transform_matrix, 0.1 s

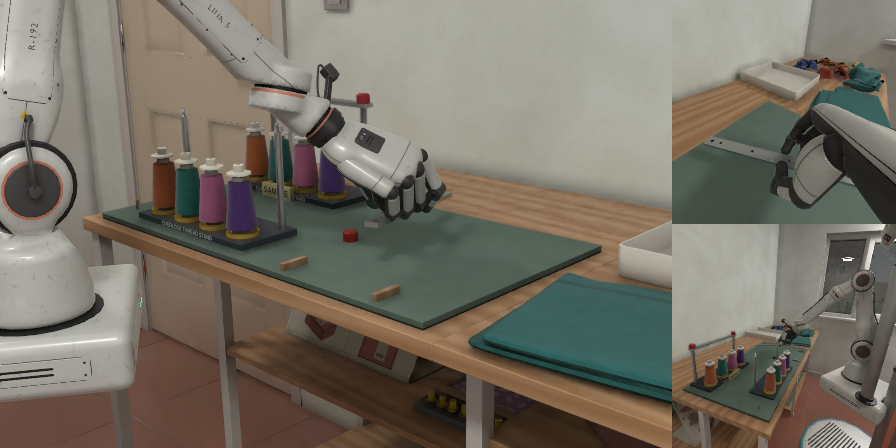R 611 184 78, 31 40 -86, 79 -61 0, 6, tips 25 46 155, 26 82 157, 9 64 88, -15 62 79, -31 59 72. Base. Camera 281 -1173 466, 15 95 -28, 99 -17 -3
matrix: 0.526 0.791 0.313 0.611 0.684 -0.612 0.397 0.184 0.506 0.005 -0.863 0.078; gripper: 0.006; thumb: 0.025 0.046 0.155; index: 0.026 0.082 0.157; middle: 0.009 0.064 0.088; ring: -0.015 0.062 0.079; little: -0.031 0.059 0.072
base: 0.000 0.000 0.000

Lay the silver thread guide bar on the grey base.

matrix: 0.535 0.796 0.284 0.609 0.700 -0.606 0.378 0.185 0.473 -0.003 -0.881 0.107; gripper: 0.000; thumb: 0.027 0.062 0.148; index: 0.029 0.066 0.148; middle: 0.009 0.065 0.088; ring: -0.014 0.061 0.079
